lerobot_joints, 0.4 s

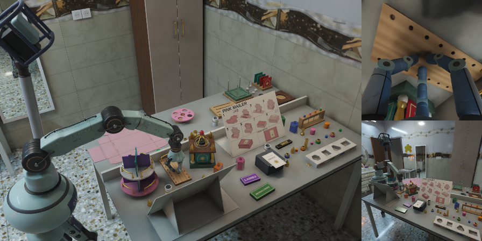R joints -14 64 58 -1 54 -95, 628 167 29, 0 0 -100, -35 94 0, 17, tips 0 -15 146, 15 8 146, -14 9 146. Torso joints 308. Base. Camera 558 -1177 1271, 6 83 -56, 99 -10 -4
{"j1.pos": -14.5, "j2.pos": 63.8, "j3.pos": 57.5, "j4.pos": -1.5, "j5.pos": 53.7, "j6.pos": -95.2, "grip.pos": 12, "thumb_x.pos": 0.0, "thumb_y.pos": -15.4, "thumb_z.pos": 146.4, "index_x.pos": 14.5, "index_y.pos": 8.1, "index_z.pos": 146.1, "middle_x.pos": -13.8, "middle_y.pos": 9.4, "middle_z.pos": 146.4, "t1.pos": 308.1, "forward.pos": 0.0, "left.pos": 0.0, "turn_left.pos": 0.0}

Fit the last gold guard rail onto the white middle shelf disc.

{"j1.pos": -14.6, "j2.pos": 62.9, "j3.pos": 58.0, "j4.pos": -1.8, "j5.pos": 54.3, "j6.pos": -94.8, "grip.pos": 54, "thumb_x.pos": 0.0, "thumb_y.pos": -54.5, "thumb_z.pos": 144.8, "index_x.pos": 41.3, "index_y.pos": 24.0, "index_z.pos": 146.2, "middle_x.pos": -47.1, "middle_y.pos": 20.7, "middle_z.pos": 145.1, "t1.pos": 308.0, "forward.pos": -0.1, "left.pos": 0.2, "turn_left.pos": 0.0}
